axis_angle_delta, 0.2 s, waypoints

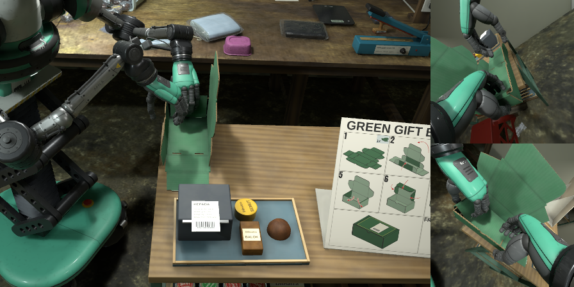R 502 33 918, -9 -4 -100, 85 53 -10, 44, tips 15 17 124, 21 77 125, 4 77 125, -12 77 122, -27 79 109. L 482 166 856, 6 -9 -99, -55 83 -11, 38, tips 15 -21 124, 21 -73 126, 4 -75 125, -12 -75 121, -28 -71 110. Base. Camera 976 -828 1639, -27 72 -64, 92 39 6

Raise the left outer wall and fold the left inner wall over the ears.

right position: -0.2 0.1 0.0; rotation: -0.81 0.09 0.58 1.2; gripper: 4.5; thumb: 0.0 -0.1 0.0; index: 0.0 0.0 0.0; middle: 0.1 0.0 0.0; little: 0.0 0.0 0.0
left position: 0.0 0.0 -0.1; gripper: 3.6; thumb: 0.0 -0.1 0.0; index: 0.0 0.1 -0.1; middle: 0.0 0.0 0.0; ring: 0.0 0.0 0.0; little: 0.0 0.0 0.0
base: 0.0 0.0 0.0
